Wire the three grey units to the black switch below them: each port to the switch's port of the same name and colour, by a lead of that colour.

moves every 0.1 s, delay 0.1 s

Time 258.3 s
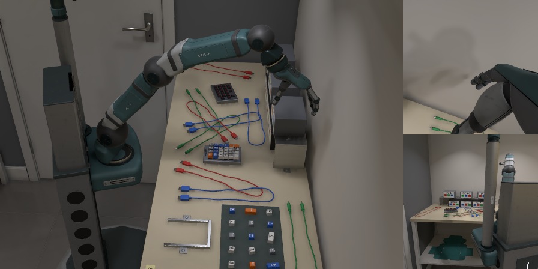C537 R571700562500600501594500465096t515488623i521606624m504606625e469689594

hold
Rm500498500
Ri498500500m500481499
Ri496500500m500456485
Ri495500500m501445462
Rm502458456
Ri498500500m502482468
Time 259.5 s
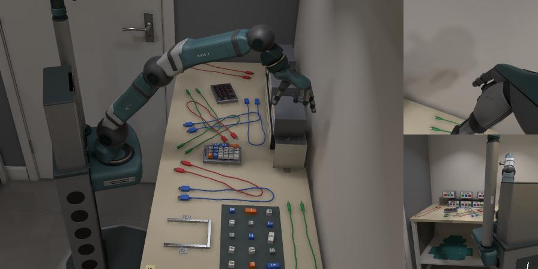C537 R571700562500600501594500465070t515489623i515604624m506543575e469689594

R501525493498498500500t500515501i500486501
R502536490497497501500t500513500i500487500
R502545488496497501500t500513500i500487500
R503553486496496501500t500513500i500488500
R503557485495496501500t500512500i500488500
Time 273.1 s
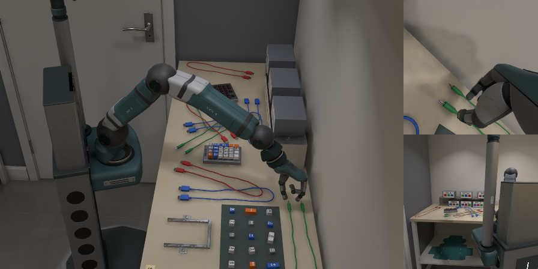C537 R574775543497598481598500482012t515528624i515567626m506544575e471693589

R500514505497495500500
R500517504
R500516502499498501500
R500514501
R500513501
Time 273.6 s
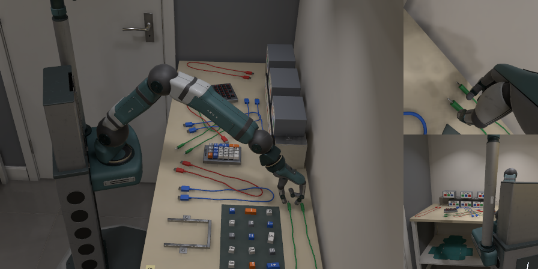C537 R575782544497597478599500487012t515528624i515567626m506544575e473694588

hold
R500503500
R500500500
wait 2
R500501500
R500503500
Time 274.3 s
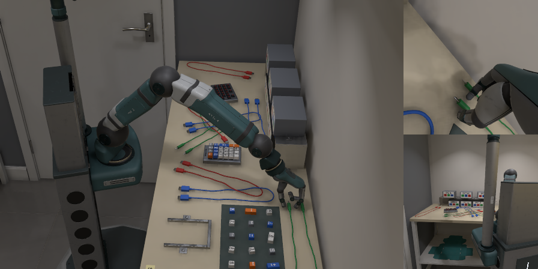C537 R574784544497598478599500487012t515528624i515567626m506544575e474695588

hold
hold
R500502500500500500500t500505500i500495500
hold
Ri501495500
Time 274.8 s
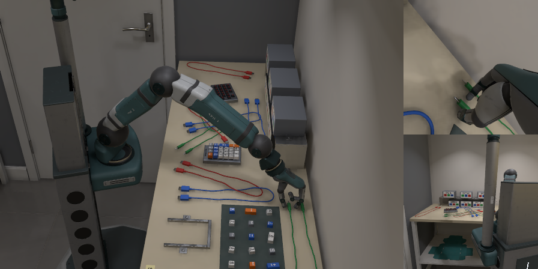C537 R575785544497597478599500487009t515530624i515566626m506544575e474695588

Rt500504500i501493500
Rt500504500
Rt500504500i501493499
Rt500505500i501492499
Rt500504500i501492499
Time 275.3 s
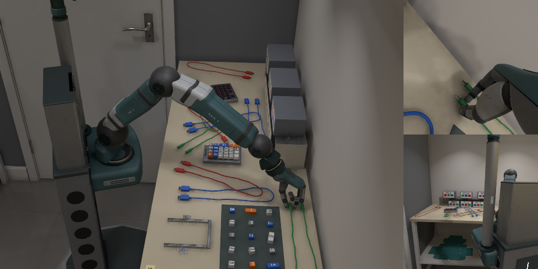C537 R575784544498597478599499487000t515537625i515559627m506544575e474695588

Rt500502499i501495498
Rt501507497i502490496m500500498
Rt502513495i503485494m500500497
Rt502516494i503483493m500500497
Rt501511496i502487495m500500497
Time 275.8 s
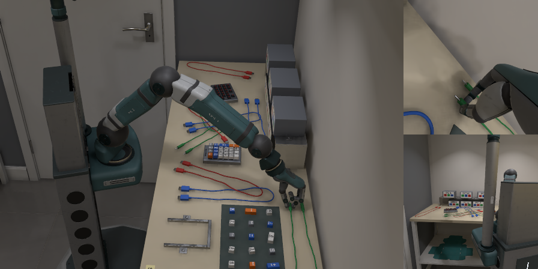C537 R575785544498597478599500487000t515538624i516557626m506544572e474695588

R500497502500498502500t501505498i501492497m500500497
R501490505500497503500i501493498m500500497
R502485506500497504500t501506498m500500497
R501485505500497504500
R501491503
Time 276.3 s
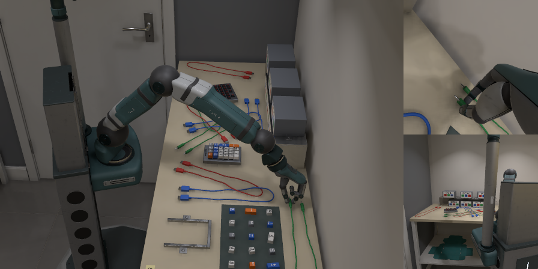C537 R575780546494597478599504491000t515537624i516556626m506544568e474694589

hold
Rt501507498i501494498m500500501
hold
R499500502
R499499510500499499500
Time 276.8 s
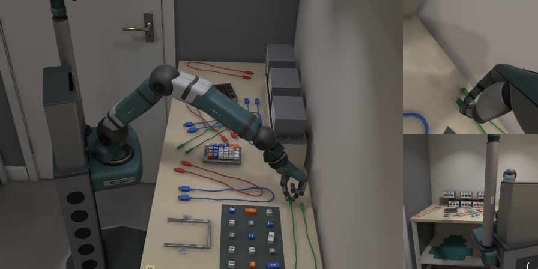C537 R575779547493597477600505492000t516541623i517553624m506544568e474694589

R500498520500498497500i501495498
R500497531500497495500t499500501i500499501m500499506
R500497540501497494500
R500496545501497494500t499501501i500498501
R498496546501496494500t500503501
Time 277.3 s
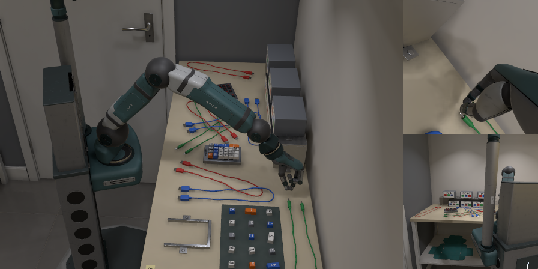C537 R575778560501597478600498496000t515540624i516553626m506543574e470690594

R490496541501495497500t500506498i501493497m500500499
R489498526t501513495i502486495m500500497
R494499511t500504498i500497499
Rt500504499i500501500m500500497
R501500501500500500500i500501500m500501500
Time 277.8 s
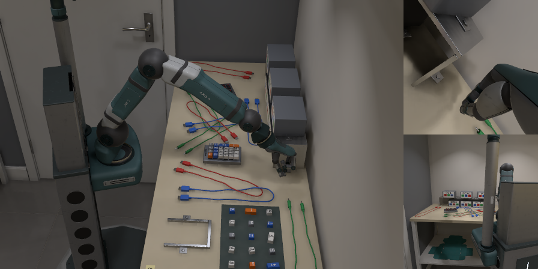C537 R572777574506598479600494501000t515539625i517550625m506543571e464686600

Rm500500501
R500500500t500504499i500501500m500500502
Rt500503499m500500502
Ri500502500
Rm500500501
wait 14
R500493500
R500485500
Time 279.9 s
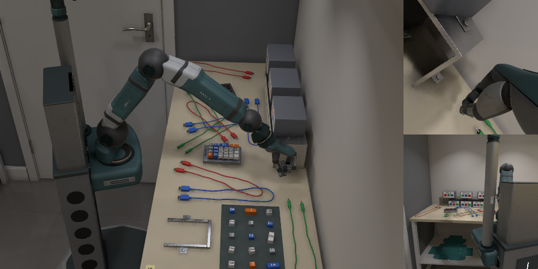C537 R572777574506598479600494501000t514538625i517550625m506543574e464686600

R500481500
R500483500
R500489500
hold
hold
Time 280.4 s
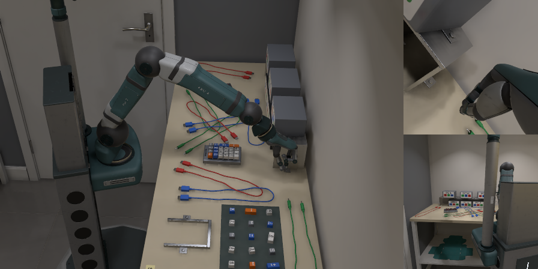C537 R572769574506598479600494501000t514538625i517550625m506543574e462684601

hold
Rt500503499
hold
Ri500503501
Rt500497500i499511502
Rt500483503i498524504
Rt500461502i498543501m500500501
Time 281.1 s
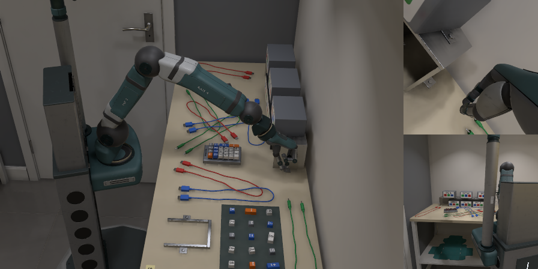C537 R572769574506598479600494501000t514538625i517555626m506543574e462684601

Rt501460500i499543498
Rt501468496
Rt501480495i501517495
Rt500489497
Ri500505498
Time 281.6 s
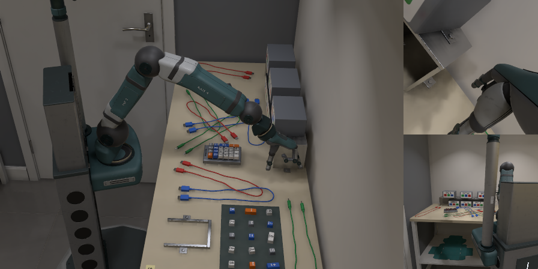C537 R572769574506598479600494501067t515491624i516602625m506543574e462684601

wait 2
R501501492500501500500t500512502i499493501
R502502483500503501500t500517501i499488501
R503503472501505502500t500515499i500491500
R504503465501506502500t500510493
R505504456501508502500t500511487i500495491
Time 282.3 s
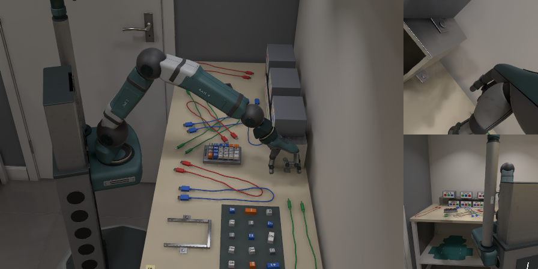C537 R573770566503598479600496496048t515504623i515590626m506543574e465686597

R505506451501508502500t501511484i500491485
R504509453501508502500t501512488i501490483
R503512462501506502500t501512494i501491489
R501516477t500508498i501490496
R500517490500501500500i501490499
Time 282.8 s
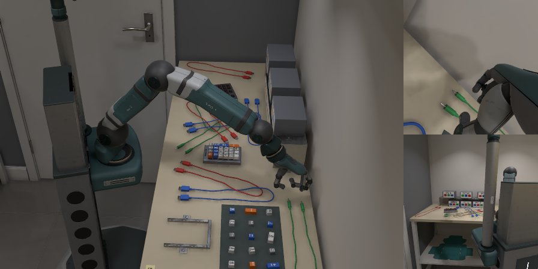C537 R575774547497598481599500484025t516520607i516577609m506543574e471692590

R500511497t501500500i501495500
R500504500i501495500
R500501500t500499500
R499500500500500500500t500503500
Rt500504500
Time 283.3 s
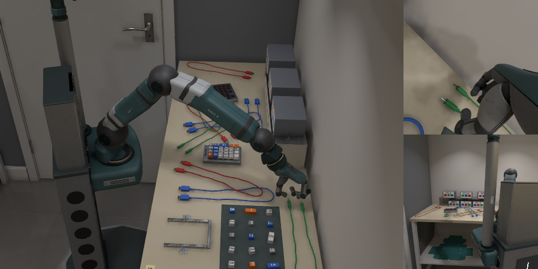C537 R575778544497598481599500483017t517523607i518567608m506543574e473694589

R500500500t500502499i500498499
R500503504499498500500t501502500i499500500
R501507511498496500500t500503499i500496499m500500499
R500510516497494500500t500501500i500501500m499500500
R501512518497493500500
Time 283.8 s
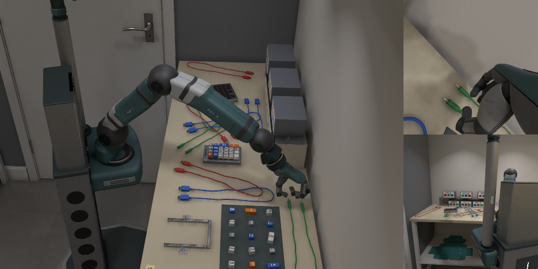C537 R575780546497598480599500486012t517527606i517565608m506543574e473694589

R500514515497494501500
R501514510498496501500
R500514505m501500500
R500512502
R500509501
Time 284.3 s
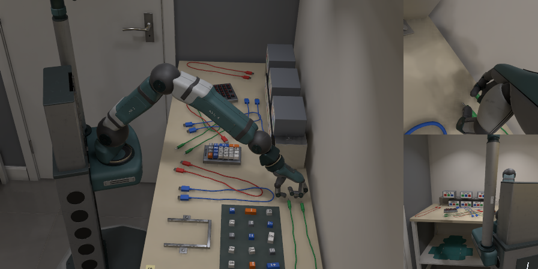C537 R576786552498597476600500494012t517528606i518566608m506543574e474694591

R500505500
hold
hold
hold
R500501500
hold
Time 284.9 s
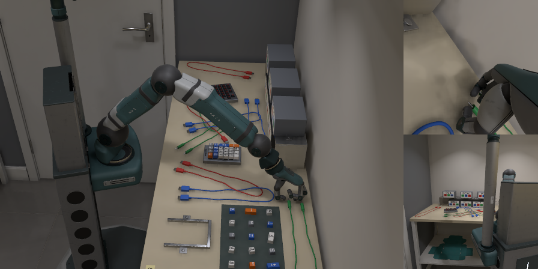C537 R575789552498597476600500494012t517528606i517566608m507543574e475695590

R500501500
R500501500500500500500
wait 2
R500500495500501500500
R500500490i500500501
R500500487500502500500
R501500487500502500500
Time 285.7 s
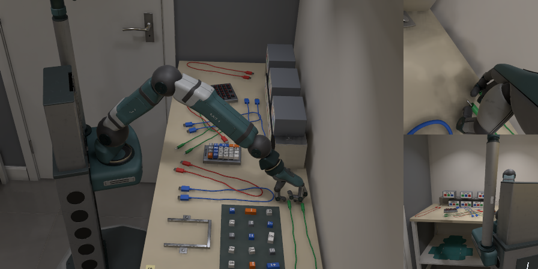C537 R575789549498597476600500493012t517528606i518566607m507543574e475696589

R501501487500502500500
R500501488
R500501492500501500500i499501501
hold
R500501499
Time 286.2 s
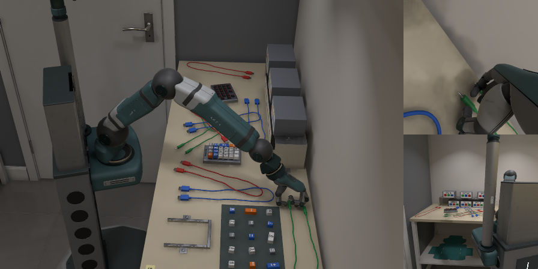C537 R576789545498597476600500490012t517528606i518565607m507543574e476697588

hold
Rt500505500i500496501
hold
Ri501495500
Ri501495500
